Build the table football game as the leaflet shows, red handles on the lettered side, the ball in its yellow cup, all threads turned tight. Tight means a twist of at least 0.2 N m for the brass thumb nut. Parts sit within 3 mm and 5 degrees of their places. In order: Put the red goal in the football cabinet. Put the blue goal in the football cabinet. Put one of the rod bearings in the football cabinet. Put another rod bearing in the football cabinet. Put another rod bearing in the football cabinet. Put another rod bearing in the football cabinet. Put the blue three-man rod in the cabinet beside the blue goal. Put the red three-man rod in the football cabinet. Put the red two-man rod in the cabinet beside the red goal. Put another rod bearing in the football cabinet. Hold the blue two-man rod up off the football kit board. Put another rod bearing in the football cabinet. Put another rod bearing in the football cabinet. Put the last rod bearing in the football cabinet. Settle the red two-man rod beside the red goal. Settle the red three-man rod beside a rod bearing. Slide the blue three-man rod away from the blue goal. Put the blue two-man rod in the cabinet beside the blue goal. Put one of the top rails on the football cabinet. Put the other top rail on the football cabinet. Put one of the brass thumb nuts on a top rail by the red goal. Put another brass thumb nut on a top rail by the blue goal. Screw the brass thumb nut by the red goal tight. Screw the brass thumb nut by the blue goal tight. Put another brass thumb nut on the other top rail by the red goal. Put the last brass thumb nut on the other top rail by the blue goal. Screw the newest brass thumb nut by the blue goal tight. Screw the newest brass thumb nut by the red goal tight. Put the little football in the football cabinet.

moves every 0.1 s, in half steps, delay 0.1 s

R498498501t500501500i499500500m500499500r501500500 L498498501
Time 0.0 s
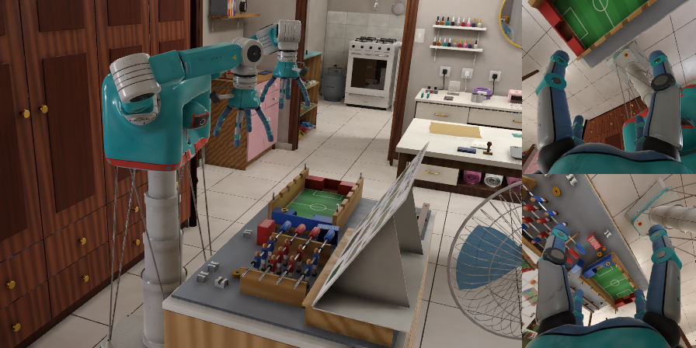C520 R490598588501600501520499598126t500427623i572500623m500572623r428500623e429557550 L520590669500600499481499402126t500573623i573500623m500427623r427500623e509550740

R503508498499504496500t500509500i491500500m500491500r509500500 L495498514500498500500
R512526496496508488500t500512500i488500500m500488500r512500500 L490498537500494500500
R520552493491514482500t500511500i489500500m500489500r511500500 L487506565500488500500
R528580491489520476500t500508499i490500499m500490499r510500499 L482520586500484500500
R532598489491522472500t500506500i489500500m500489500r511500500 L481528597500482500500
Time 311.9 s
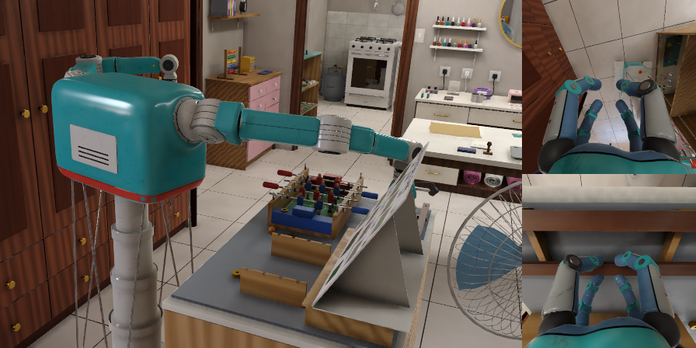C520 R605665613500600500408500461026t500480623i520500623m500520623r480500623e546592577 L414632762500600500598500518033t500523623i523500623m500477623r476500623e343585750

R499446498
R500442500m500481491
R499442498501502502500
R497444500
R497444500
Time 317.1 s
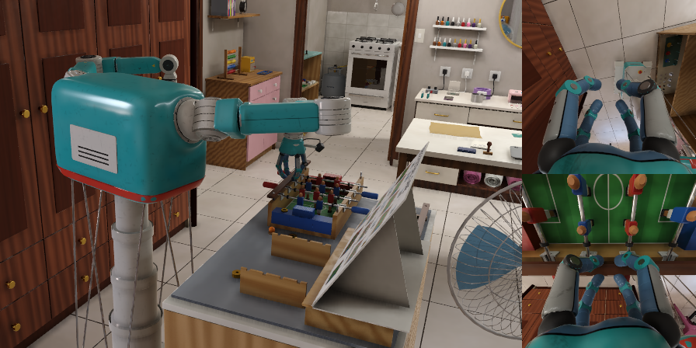C520 R526646647500600501407501463025t500481622i519500623m500519623r481500623e545580577 L414632762500600500598500518033t500523623i523500623m500477623r476500623e343585750

R499520498
R500514497
hold
R499500498
hold
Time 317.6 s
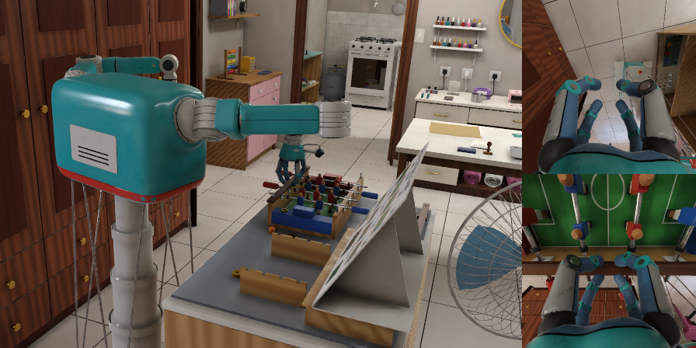C520 R526650647500600500407500463025t500481622i519500623m500519623r481500623e546582578 L414632762500600500598500518033t500523623i523500623m500477623r476500623e343585750

hold
Rt500507497i491499496m500490496r510499496
Rt500501500i499500500m500499500r501500500
Rt500498500i501500500m500501500r499500500
Rt500497500i502500500m500503500r497500500
Rt500496500i503500500m500504500r496500500
Rt500493500i508500500m500508500r492500500
R499498498t500492500i509500500m500509500r492500500
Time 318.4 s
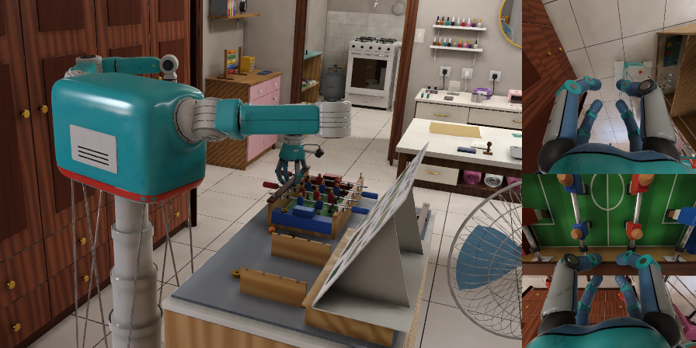C520 R526650647500600500407500463033t500476623i523500623m500523623r476500623e546583578 L414632762500600500598500518033t500523623i523500623m500477623r476500623e343585750

Rt500495500i507500500m500506500r494500500
Ri503500500m500502500r498500500
hold
R499486498i499500500
R499466498
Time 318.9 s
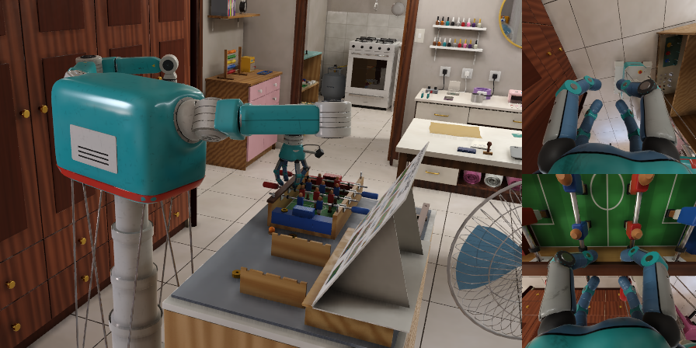C520 R526650647500600500407500463046t500470623i530500623m500530623r470500623e546583578 L414632762500600500598500518033t500523623i523500623m500477623r476500623e343585750

R499446498
R499434498
R497434500
R500442500
R499460498
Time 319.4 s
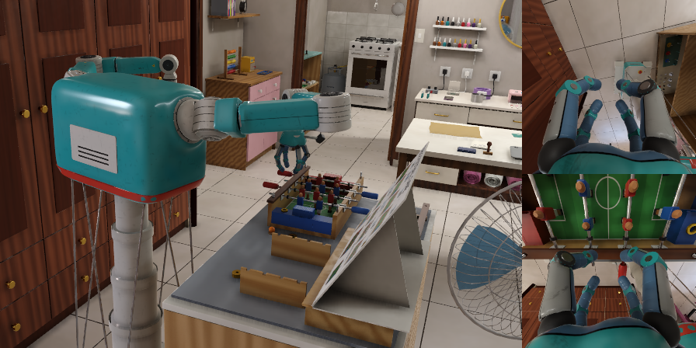C520 R526637647500600500407500463046t500470623i529500623m500530623r470500623e545577577 L414632762500600500598500518033t500523623i523500623m500477623r476500623e343585750

R499480498
hold
hold
B501500500
R499498498502500499500 B510500500
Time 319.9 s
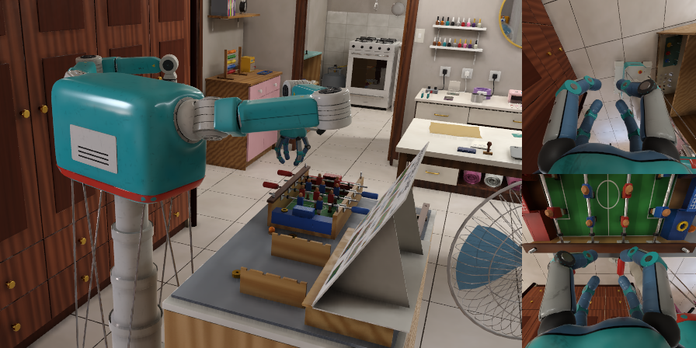C520 R526632647500600500407500463046t500470623i529500623m500530623r470500623e544575576 L414632762500600500598500518033t500523623i523500623m500477623r476500623e343585750

B525500500
B537500500
B541500500
B536500499
B524500499
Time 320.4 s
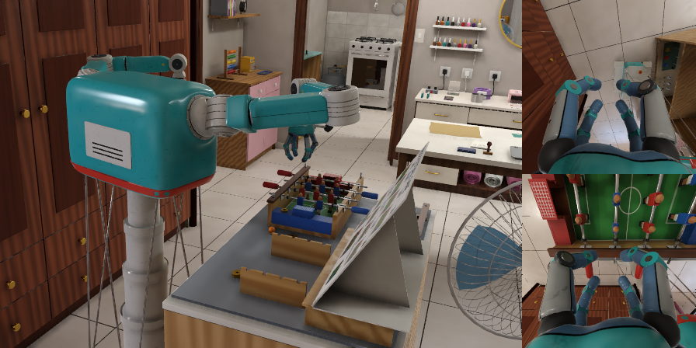C520 R535633659500600501407500463046t500470623i529500623m500530623r470500623e552575588 L423632774500600499598500518033t500523623i523500623m500477623r476500623e351585762

R494494492
hold
hold
hold
hold
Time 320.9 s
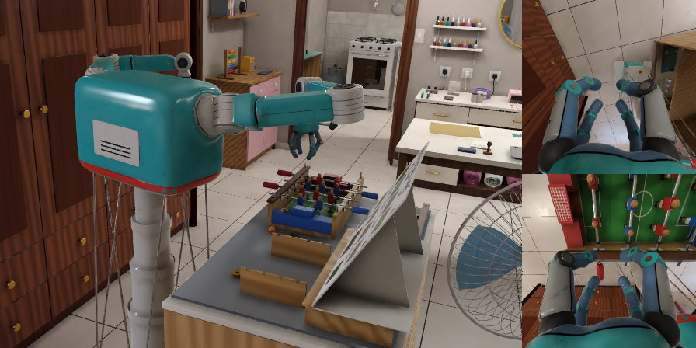C520 R538632663500600501407501463046t500470623i529500623m500530623r470500623e556575592 L426632778500600500598500518033t500523623i523500623m500477623r476500623e355585767

hold
hold
R519494486500494500500t500501500i499500500m500498500r502500500
R542494473500488500500t500505499i493500498m500493498r508500498
R565502456500484500500t500503500i497500500m500497500r503500500
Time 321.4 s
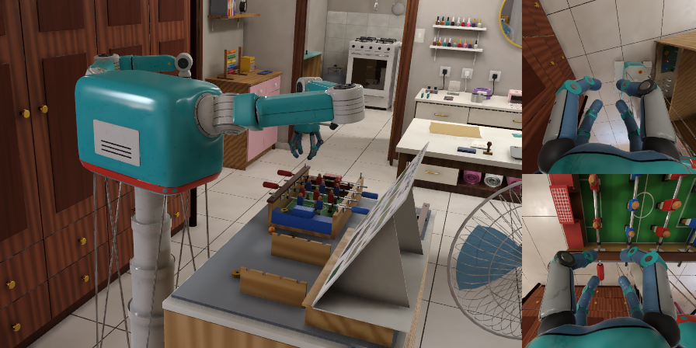C520 R539632662500600501408500461045t500470623i529500623m500529623r471500623e556575591 L426632778500600500598500518033t500523623i523500623m500477623r476500623e355585767

R579512445500478497500t500504499i494500498m500494498r506500498
R587518439500476497500t500499501i501500501m500501501r499500501
R590520440499476498500t500500501r498500501
R590520440499474498500
R588520441499474498500
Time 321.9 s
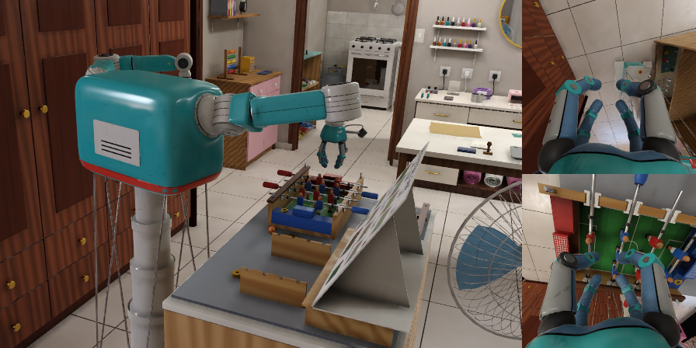C520 R560636649500600501417500445038t500473623i525500623m500525623r475500623e550571577 L426632778500600500598500518033t500523623i523500623m500477623r476500623e355585767

R587520439499476498500
R585522441499476498500
R587524442499474498500
R588522441499474498500
R587524442500476500500
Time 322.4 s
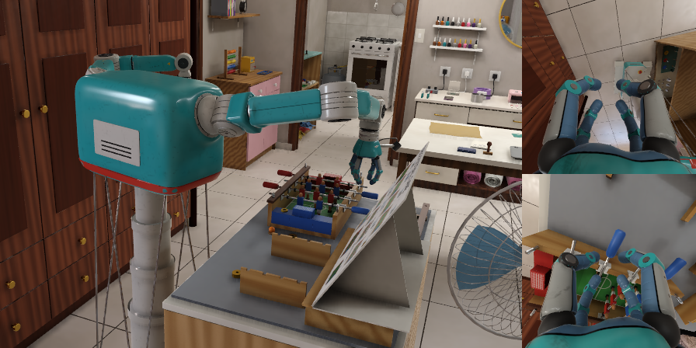C520 R584642633500600500432500427039t500474624i526500623m500526623r473500623e548571573 L426632778500600500598500518033t500523623i523500623m500477623r476500623e355585767

R585524441499476498500
R585526441499476498500
R584526442499476498500
R582524443499476498500e520530533
R577522447499478498500e523536540
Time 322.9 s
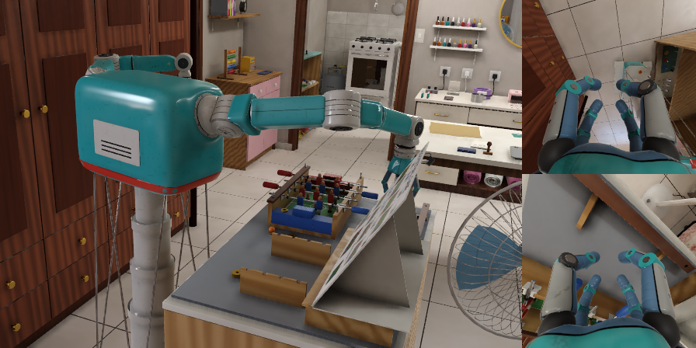C520 R607650618499600500449500414039t500474624i526500623m500526623r473500623e551578576 L426632778500600500598500518033t500523623i523500623m500477623r476500623e354585767

R560518460499494498500
R537516472499512498500
R521510484500526497500
R510508493502534499500
R505506496500538500500
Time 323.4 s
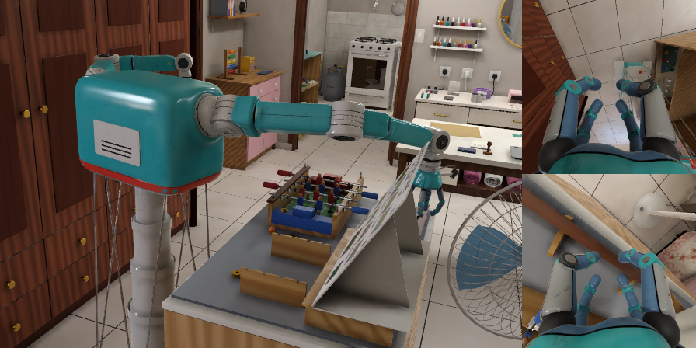C520 R621655609500600500449500414039t500474624i526500623m500526623r473500623e555585584 L426632778500600500598500518033t500523623i523500623m500477623r476500623e355585767

R502506499500538500500
R500506497502536499500
R498506497502536499500
R499504498500538500500
R500504500500536500500
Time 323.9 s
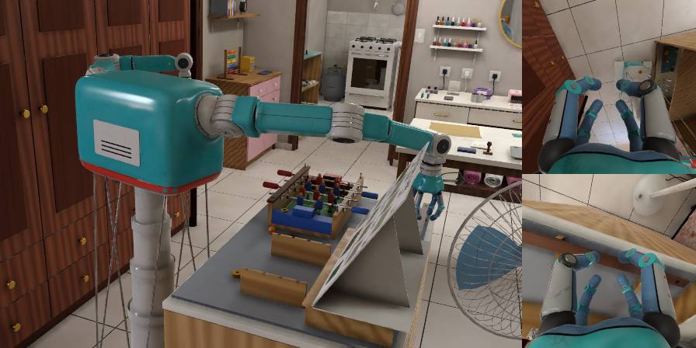C520 R622658609500600501420500440039t500474624i526500623m500526623r473500623e555587586 L426632778500600500598500518033t500523623i523500623m500477623r476500623e355585767

R500506500500534500500
R499506498500532500500
R499502498500520500500
R499498498
hold
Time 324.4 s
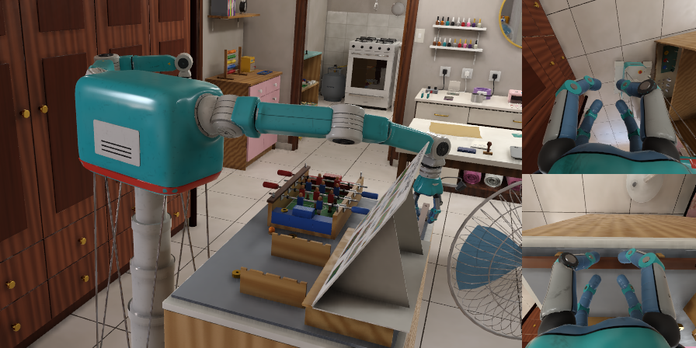C520 R622660609500600500408500462039t500474624i526500623m500526623r473500623e556588586 L426632778500600500598500518033t500523623i523500623m500477623r476500623e355585767

hold
hold
hold
R500496500
hold
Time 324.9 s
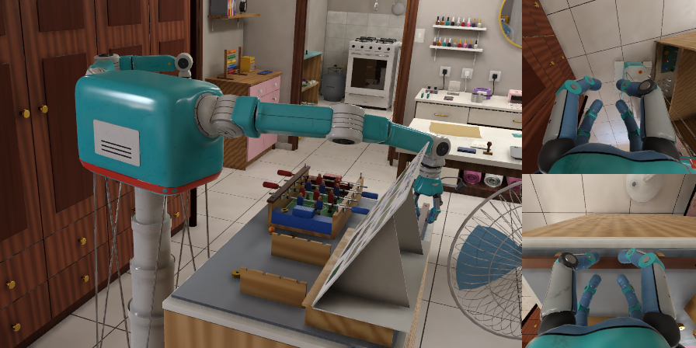C520 R622659609500600500408500462039t500474624i526500623m500526623r473500623e556588586 L426632778500600500598500518033t500523623i523500623m500477623r476500623e355585767

R500498500
hold
hold
R499480498
R499464496
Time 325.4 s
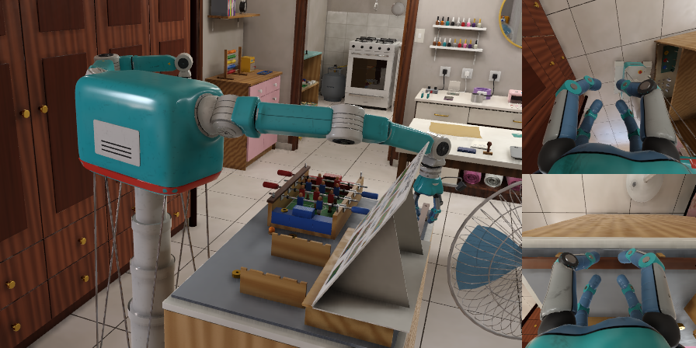C520 R622659609500600500408500462039t500474624i526500623m500526623r473500623e556588586 L426632778500600500598500518033t500523623i523500623m500477623r476500623e355585767

R499472478
R500492463
R500516467
R501528482499502498500
R500522493
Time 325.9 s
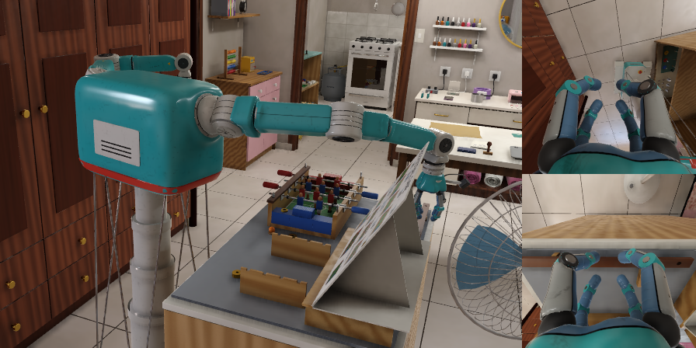C520 R622656603500600500408500462039t500474624i526500623m500526623r473500623e555586584 L426632778500600500598500518033t500523623i523500623m500477623r476500623e355585767

hold
hold
hold
R499512506501500502500
R497528510
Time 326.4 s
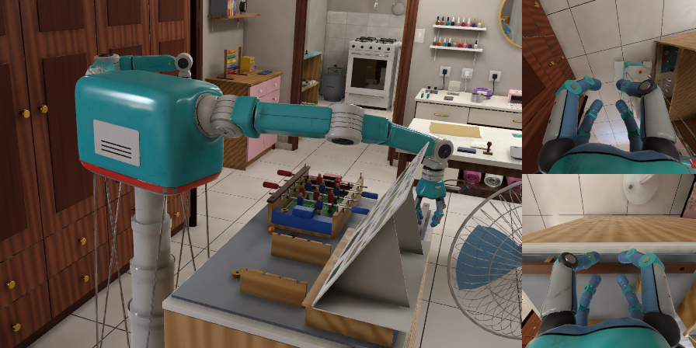C520 R623660603500600499407500462039t500474624i526500623m500526623r473500623e555587584 L426632778500600500598500518033t500523623i523500623m500477623r476500623e355585767

R496534508
R498530501502500499500
R500524500t500505499i496500500m500496500r504500500
R500524500t500512500i488500500m500490501r511500501
hold
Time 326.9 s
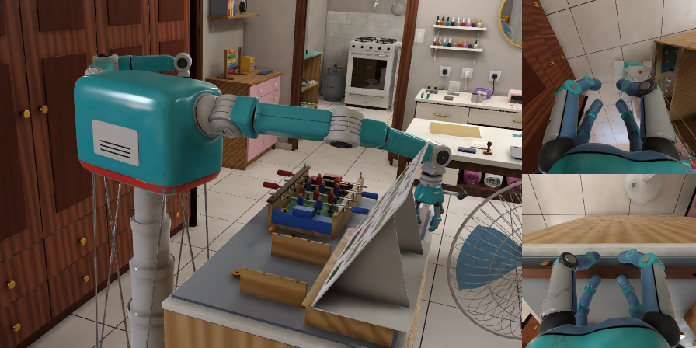C520 R622664604500600501407501463037t500474623i526500623m500526622r474500622e555591585 L425632778500600500598500518033t500523623i523500623m500477623r476500623e355585767

Rt500505500i494500500m500491501r510500501
Rt500503500i496500500m500497501r505500501
Ri498500500m500497501r505500500
Rt500501499i498500499m500501500r501500500
Rt500505498i493500497m500495498r506500498
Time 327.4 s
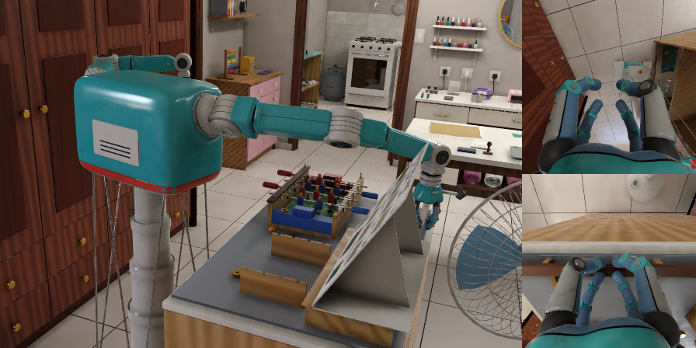C520 R622664605500600502407501463017t500485624i516500624m500516622r482500623e555591585 L425632778500600500598500518033t500523623i523500623m500477623r476500623e355585767

R504520492t500508496i489500495m500491496r511500496
R502502493t500510495i486500492m500487494r514500494
R502480493t500508496i488500493m500488495r513500495
R500454497t500494503i507500504m500506505r495500505
R497440500m500507505
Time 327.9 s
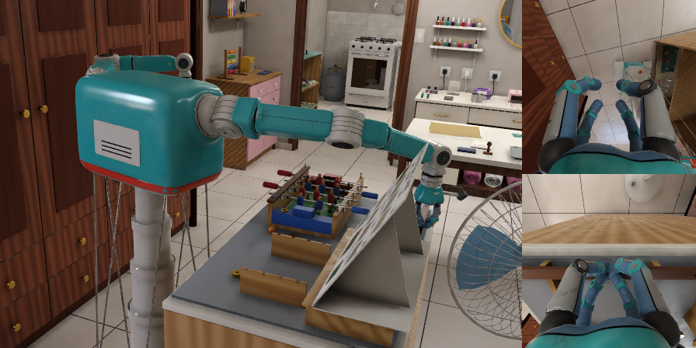C520 R622664604500600501407500462001t500493620i507500619m500507618r492500618e555590585 L426632778500600500598500518033t500523623i523500623m500477623r476500623e355585767

R499440498r494500504
R500444500
R498444501
R497442502i501500500
R490444507500504500500
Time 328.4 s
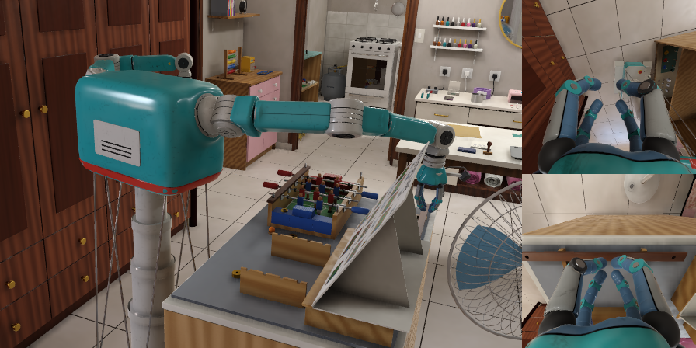C520 R622649604500600501407501462014t500486623i514500623m500514623r486500623e554582582 L426632778500600500598500518033t500523623i523500623m500477623r476500623e355585767

R483450520501508502500
R465462544501516502500
R447474565500524500500
R431482575500530500500
R423490573501532502500
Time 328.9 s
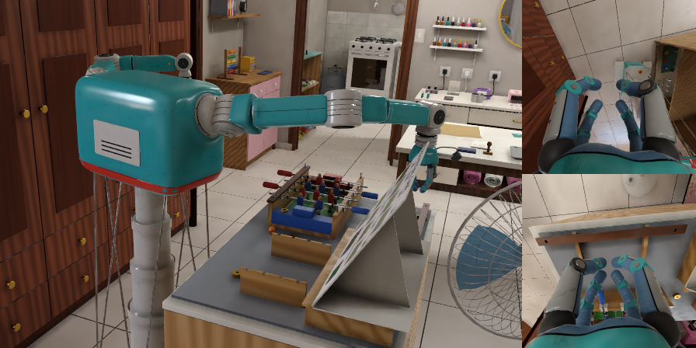C520 R615637613500600500404500473014t500486623i514500623m500514623r486500623e551575578 L426632778500600500598500518033t500523623i523500623m500477623r476500623e355585767

R413496563501534502500
R405498549503534500500
R396500531503534500500
R393502518501532502500
R404504509501524502500
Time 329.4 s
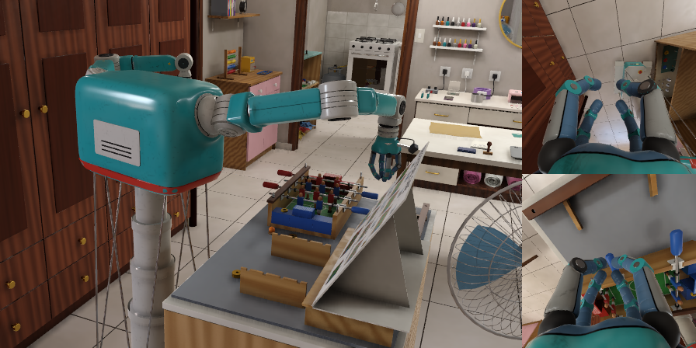C520 R591637628501600500400501503014t500486623i514500623m500514623r486500623e546569572 L426632778500600500598500518033t500523623i523500623m500477623r476500623e355585767

R421504505501512502500
R450506503500492503500
R476508501500472503500
R490508500501464502500
R493508498500462500500
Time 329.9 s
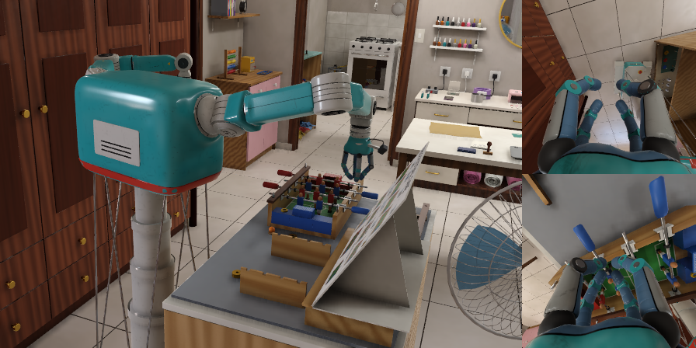C520 R573638630500600500400500505014t500486623i514500623m500514623r486500623e542565567 L426632778500600500598500518033t500523623i523500623m500477623r476500623e355585767

R496506498500462500500
R497506500500462500500
R500508500500464500500
R500506500500466500500
R499502498500480500500
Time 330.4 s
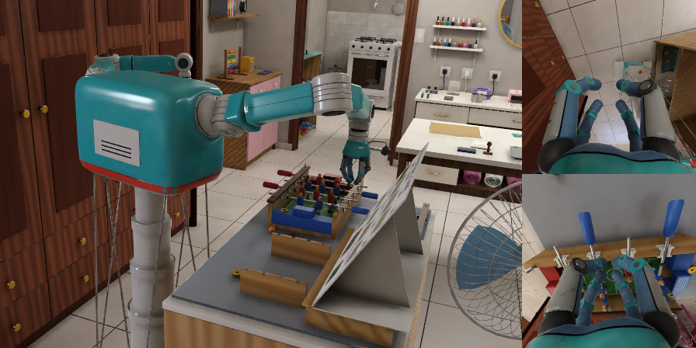C520 R573641630500600501405500470014t500486623i514500623m500514623r486500623e542565567 L426632778500600500598500518033t500523623i523500623m500477623r476500623e355585767

hold
hold
hold
R522496489500492500500t500492500i508500500m500508500r492500500
R546494478499484498500t500487500i512500500m500513500r488500500
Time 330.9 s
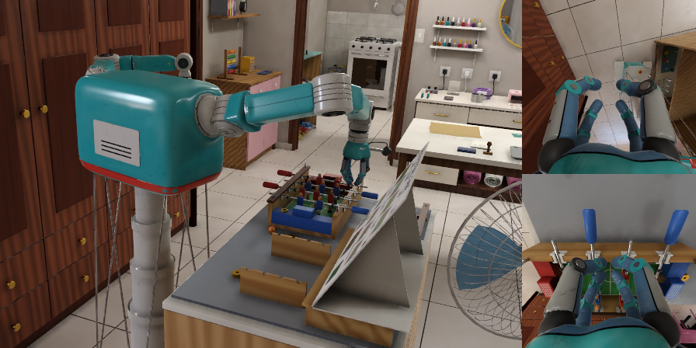C520 R573642630500600501408500462014t500486623i514500623m500514623r486500623e543565567 L426632778500600500598500518033t500523623i523500623m500477623r476500623e355585767

R569504465499476498500
R586516458499470498500
R594522455499468498500
R594524455499468498500i502500500
R594526455499468498500e526530531
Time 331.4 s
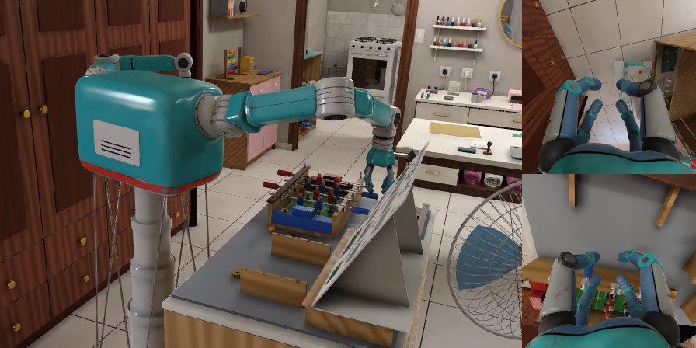C520 R592645621500600500418500442039t500473623i526500623m500526623r474500623e545569570 L426632778500600500598500518033t500523623i523500623m500477623r476500623e355585767

R592530456499468498500
R588528461499470498500
R576530461499476498500
R554524472499498498500
R530518483499522498500
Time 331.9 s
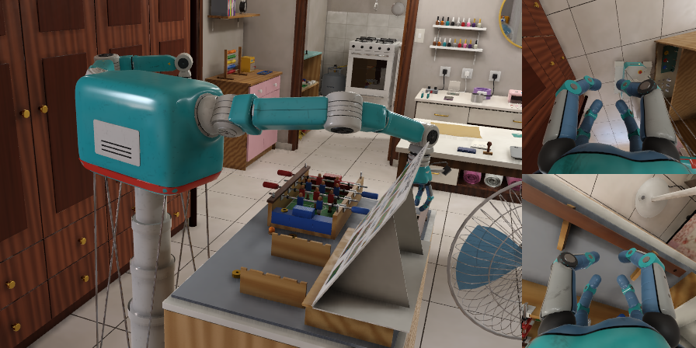C520 R616653611500600500437500422040t500473623i527500623m500527623r474500623e553580580 L426632778500600500598500518033t500523623i523500623m500477623r476500623e355585767

R514512492500534497500
R505510496500536497500
R500510497500536500500
R499510498500536500500
R500508500502536499500
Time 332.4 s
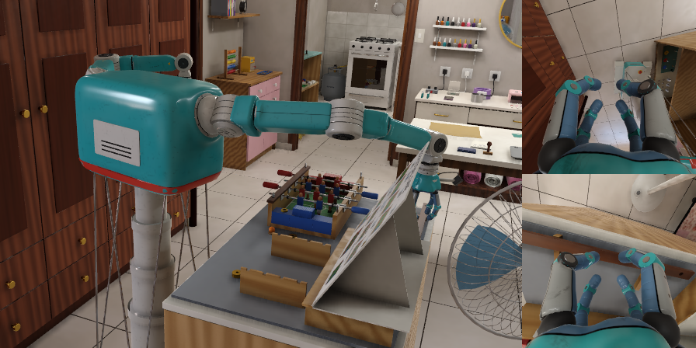C520 R620657608500600500418500442040t500473623i527500623m500527623r474500623e554584583 L426632778500600500598500518033t500523623i523500623m500477623r476500623e355585767

R500506500502532499500
R499504498500520500500
hold
hold
hold
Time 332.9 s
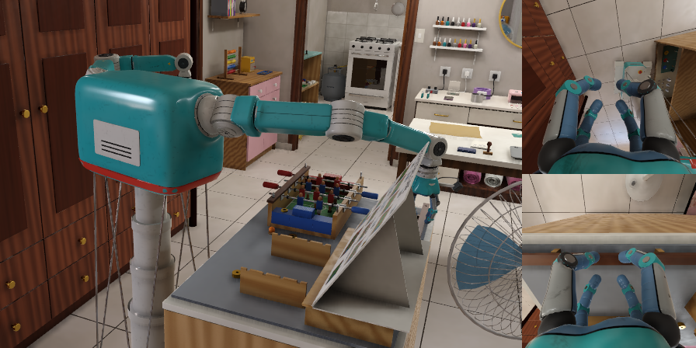C520 R620660609500600500407500462040t500473623i527500623m500527623r474500623e555585584 L426632778500600500598500518033t500523623i523500623m500477623r476500623e355585767

R502508506
R504520509
R503526508
R500524503
R500514500
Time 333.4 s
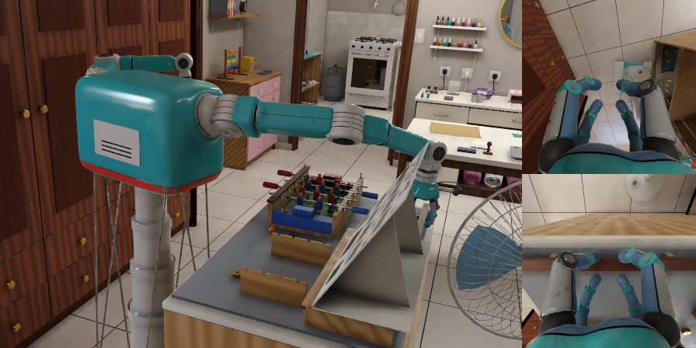C520 R621664610500600500407500462040t500473623i527500623m500527623r474500623e556588586 L426632778500600500598500518033t500523623i523500623m500477623r476500623e355585767

R500504500
hold
Rt500504500i495500500m500495500r505500500
Rt500512500i487500500m500488500r512500500
Rt500509500i492500500m500492500r508500500
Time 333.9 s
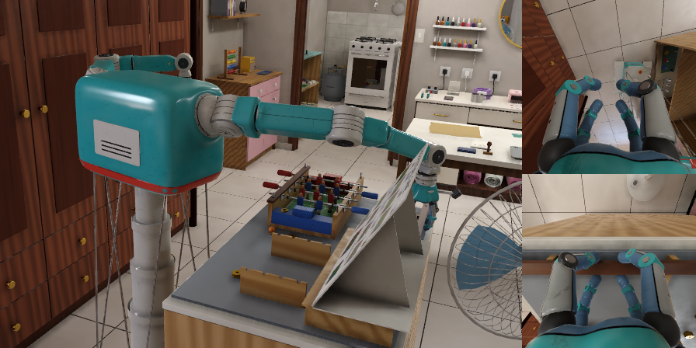C520 R621666610500600500407500462036t500475623i525500623m500525623r476500624e556589587 L426632778500600500598500518033t500523623i523500623m500477623r476500623e355585767

R499496498t500505498i492500497m500493497r508500497
Rt500508495i487500492m500486492r515500492
Rt500512492i481500488m500480488r520500488
R499494498i482500491m500482491r519500490
R499478498r517500491
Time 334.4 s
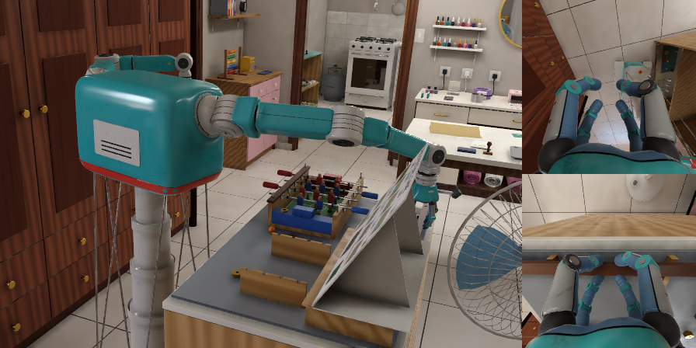C520 R621666610500600500407500462026t500480622i520500622m500520622r481500623e556589587 L426632778500600500598500518033t500523623i523500623m500477623r476500623e355585767

R499462498t500511495i483500492m500484492
R499450498
R497448500
R498446501
R499446498
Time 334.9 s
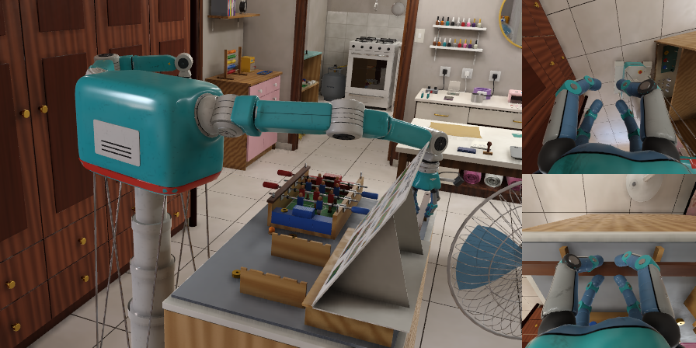C520 R620655610500600500408500462026t500480622i520500622m500520622r481500622e555584585 L426632778500600500598500518033t500523623i523500623m500477623r476500623e355585767

R497444500
R493446500500502500500
R484450505501506502500
R473454510501510502500
R447464520502518499500
